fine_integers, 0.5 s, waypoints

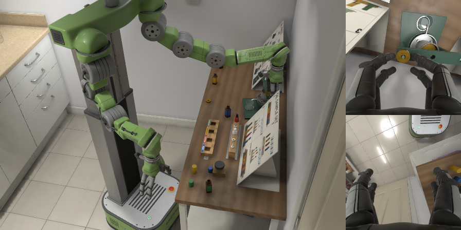R 413 -319 172, 0 0 -100, 0 100 0, 126, tips 18 -74 147, 18 74 147, -18 74 147, -18 -74 147. L 611 481 175, 0 0 -100, -55 83 0, 34, tips 18 25 147, 18 -25 147, -18 -25 146, -18 25 146. Base. Camera 1034 -1022 1350, -44 61 -66, 84 54 -6
41312,-31919,17201,-3,-31398,0,12610,1843,-7385,14667,1842,7367,14672,-1842,7367,14672,-1842,-7367,14672,61126,48096,17464,9052,-30072,38,3449,1834,2532,14692,1842,-2517,14651,-1842,-2464,14625,-1842,2461,14631,0,0,0

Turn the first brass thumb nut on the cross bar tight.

41312,-31932,17199,-3,-31400,8,12610,1843,-7381,14669,1842,7362,14675,-1842,7362,14675,-1842,-7362,14675,59302,48787,17390,23772,-20538,-7,3438,1831,2557,14700,1842,-2522,14604,-1842,-2452,14617,-1842,2469,14626,2,-9,-3
